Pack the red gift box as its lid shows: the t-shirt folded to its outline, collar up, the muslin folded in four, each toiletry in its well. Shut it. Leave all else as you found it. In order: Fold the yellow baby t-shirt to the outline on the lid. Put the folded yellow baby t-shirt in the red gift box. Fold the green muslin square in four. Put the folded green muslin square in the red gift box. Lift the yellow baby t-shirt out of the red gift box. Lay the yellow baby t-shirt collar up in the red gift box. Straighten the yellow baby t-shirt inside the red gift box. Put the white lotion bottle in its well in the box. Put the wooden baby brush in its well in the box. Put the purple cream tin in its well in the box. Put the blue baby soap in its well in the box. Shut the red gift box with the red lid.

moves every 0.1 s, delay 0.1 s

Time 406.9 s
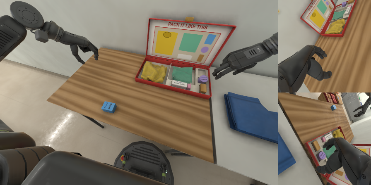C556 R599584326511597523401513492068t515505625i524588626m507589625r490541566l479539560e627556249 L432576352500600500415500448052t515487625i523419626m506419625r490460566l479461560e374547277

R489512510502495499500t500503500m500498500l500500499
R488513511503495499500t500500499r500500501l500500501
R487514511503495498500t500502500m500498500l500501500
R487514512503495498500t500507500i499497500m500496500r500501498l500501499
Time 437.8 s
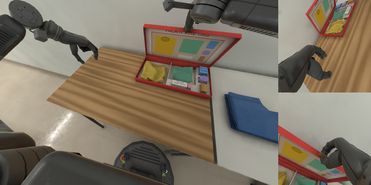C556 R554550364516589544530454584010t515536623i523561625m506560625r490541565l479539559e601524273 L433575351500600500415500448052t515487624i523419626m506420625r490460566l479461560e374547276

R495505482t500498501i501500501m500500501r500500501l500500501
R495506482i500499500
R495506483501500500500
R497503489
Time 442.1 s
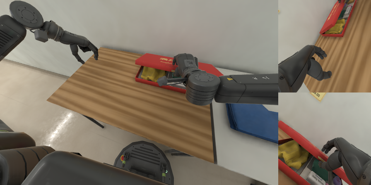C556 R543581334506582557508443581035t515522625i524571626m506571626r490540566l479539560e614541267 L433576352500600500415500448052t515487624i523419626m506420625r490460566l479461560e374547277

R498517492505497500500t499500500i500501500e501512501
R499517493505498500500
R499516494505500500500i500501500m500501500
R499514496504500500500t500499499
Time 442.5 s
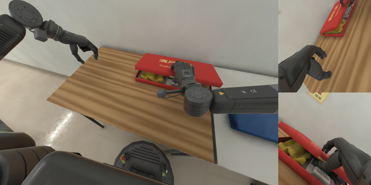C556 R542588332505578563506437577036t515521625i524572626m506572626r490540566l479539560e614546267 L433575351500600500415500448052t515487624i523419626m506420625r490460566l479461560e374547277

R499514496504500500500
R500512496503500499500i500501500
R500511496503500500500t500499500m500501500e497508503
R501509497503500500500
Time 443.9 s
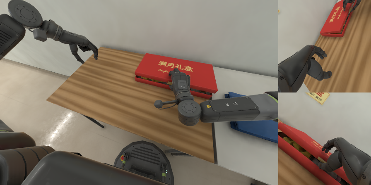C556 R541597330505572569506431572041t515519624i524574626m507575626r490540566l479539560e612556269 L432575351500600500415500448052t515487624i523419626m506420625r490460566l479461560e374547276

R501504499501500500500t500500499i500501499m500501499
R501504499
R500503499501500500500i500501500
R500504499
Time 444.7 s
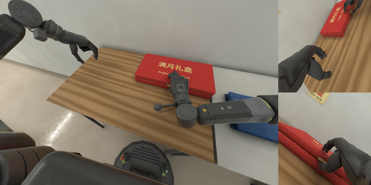C556 R541601330506570571505429570043t515518624i524576626m507576625r490540566l479539560e611559269 L433575351500600500415500448052t515487624i523419626m506420625r490460566l479461560e374547276

R501502499e498499501
hold
hold
hold
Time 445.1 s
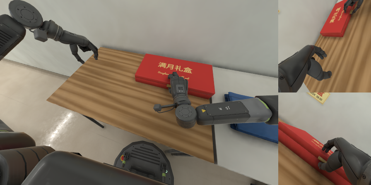C556 R541603330506570571506429570043t515518625i524576626m507576625r490540566l479539560e611560270 L433575351500600500415500448052t515487624i523419626m506420625r490460566l479461560e374547276

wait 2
R500501499
R500502499
R501503499
R501502499
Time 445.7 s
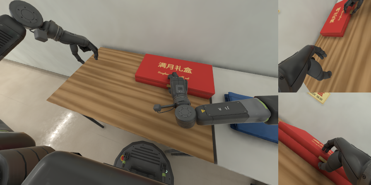C556 R541604330506570571505429570043t515518625i524576626m507576625r490540566l479539560e611560270 L433576351500600500415500448052t515487624i523419626m506420625r490460566l479461560e374547277

R501503499
R501504499
R501504499m500499501
R501499500500500500500
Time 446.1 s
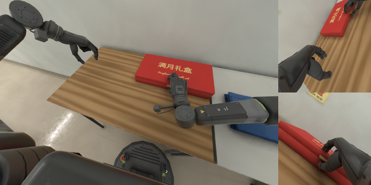C556 R541604330505570571506429570044t515518625i524577626m507577625r490540566l479539560e611561270 L433575352500600500415500448052t515487624i523419626m506420625r490460566l479461560e374547277

Ri500498500m499497501
R501499500
hold
Rm500497500
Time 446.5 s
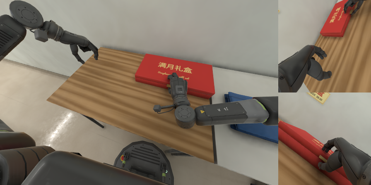C556 R541604330505570571505428570044t515518625i524576626m506577626r490540566l479539560e611561270 L433576352500600500415500448052t515487624i523419626m506420625r490460566l479461560e374547277

Ri500498499m500497499
Rt500498500i500500499m500499499
R501497497499501500500i500502499m500500499
R500495495
R497493492497500500500t500496500i500505501m500504500
R495494489495500501500t500498500i500502501m500503500
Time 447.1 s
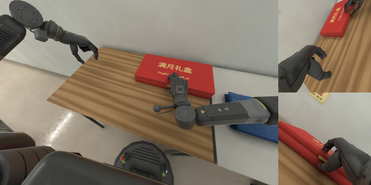C556 R541603329506571570506429571046t515516625i524577625m506577625r490540566l479539560e611561270 L433575351500600500415500448052t515487624i523419626m506420625r490460566l479461560e374547277

R493494485492500501500t500494500i500506501m500507500
R490493484491500501500t500498500i500501500m500502500e495492506
R487488486490500501500t500493500i500506500m500506500e492487509
R484484488489500501500t500498500i500502500m500502500
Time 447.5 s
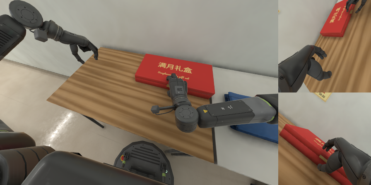C556 R537601323505578562507438578055t515512625i524582626m506582625r490540566l479539560e610559271 L433575351500600500415500448052t515487624i523419626m506420625r490460566l479461560e374547277

R481478491488500501500t500493500i500507500m500507500
R478474493488500501500t500498500i500502500m500502500
R477470496488500501500t500493500i500507500m500507500e480477515
R476470498489500500500t501497500i500502500m500503500e479475515
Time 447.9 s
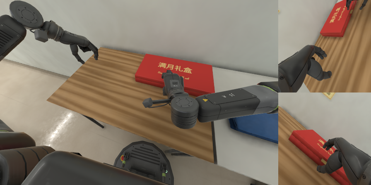C556 R529593320504588548508452587066t514506625i524587626m506587625r490540566l479539560e605553276 L433576352500600500415500448052t515487624i523419626m506420625r490460566l479461560e374547277

R476470500491499500500t501493500i500507500m500507500e477477513
R476472500492499501500t500497500i500503500m500503500e478481512
R478475500494500501500t500493500i500507500m500506500
R480478501495500501500t500497500i500503500m500503500
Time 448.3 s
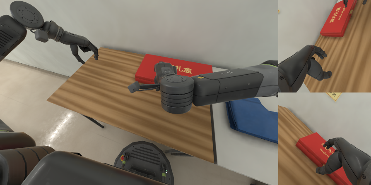C556 R519581320503593536507464593078t515500625i524594626m506594625r490540566l479539560e596543281 L433576351500600500415500448052t515487624i523419626m506420625r490460566l479461560e374547277

R485482501496500500500t500494500i500506500m500506500
R490487500497500500500
R495492500
hold
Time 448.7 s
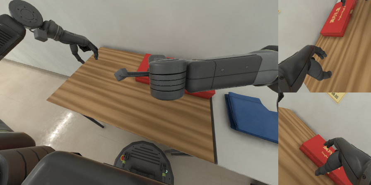C556 R513575320503595531507469595092t515494625i524601626m506600625r490540566l479539560e589539284 L433575351500600500415500448052t515487624i523419626m506420625r490460566l479461560e374547277

R500499499
hold
hold
hold
hold
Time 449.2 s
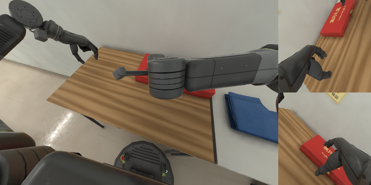C556 R512574320503595531507469595092t515493625i524601626m506600625r490540566l479539560e588539285 L433575351500600500415500448052t515487624i523419626m506420625r490460566l479461560e374547276

hold
hold
hold
hold
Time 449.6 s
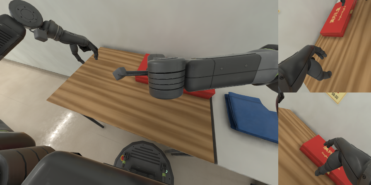C556 R512574320503595531507469595092t515493625i524601626m506600625r490540566l479539560e588539285 L433575351500600500415500448052t515487624i523419626m506420625r490460566l479461560e374547276

hold
hold
hold
hold
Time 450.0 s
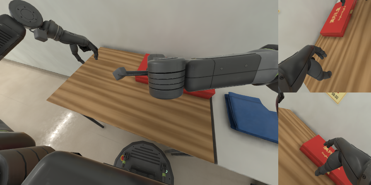C556 R512574320503595531507469595092t515493625i524601626m506600625r490540566l479539560e588539285 L433575351500600500415500448052t515487624i523419626m506420625r490460566l479461560e374547276

done
